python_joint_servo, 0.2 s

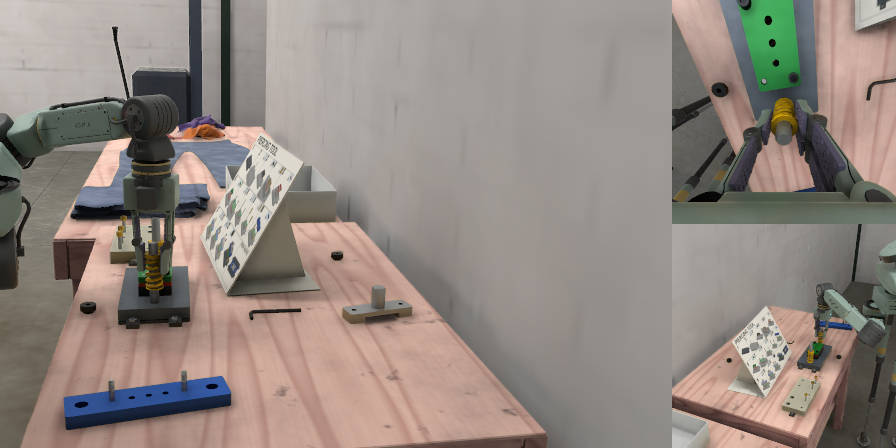R joints -77 104 59 136 -123 -100 57, 505 23 104, 0 0 -100, 84 -54 0, 28. Torso joints 603. Base. Camera 48 -1152 497, 56 79 -25, 82 -57 4
arm.servo_j([-1.347, 1.819, 1.022, 2.366, -2.143, -1.751, 1.003])
arm.gripper.move(0.028)
torso.move(0.603)
base.move(0.000, 0.000, 0.000)

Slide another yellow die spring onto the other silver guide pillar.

arm.servo_j([-1.352, 1.792, 1.067, 2.404, -2.096, -1.725, 0.995])
arm.gripper.move(0.023)
